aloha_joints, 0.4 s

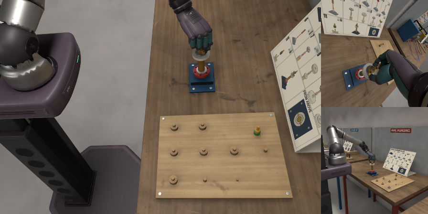R joints -77 64 -65 98 30 38 60, 530 183 1006, 0 1 -100, 68 -74 -1, 16, tips 14 25 124, 15 68 125, 7 44 74, -10 40 66, -21 39 60. Torso joints 803. Base. Camera 519 -558 1689, -13 59 -80, 99 5 -13
[-1.336, 1.122, -1.129, 1.719, 0.531, 0.670, 1.053, 0.16, 0.014, 0.025, 0.124, 0.015, 0.068, 0.125, 0.007, 0.044, 0.074, -0.010, 0.040, 0.066, -0.021, 0.039, 0.060, 0.803, 0.000, 0.000, 0.000]

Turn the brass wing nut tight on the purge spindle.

[-1.123, 1.349, -1.238, 1.247, 0.629, 1.533, 1.916, 0.15, 0.016, 0.026, 0.124, 0.015, 0.067, 0.125, 0.007, 0.043, 0.074, -0.010, 0.040, 0.066, -0.021, 0.039, 0.060, 0.803, 0.000, 0.000, 0.000]
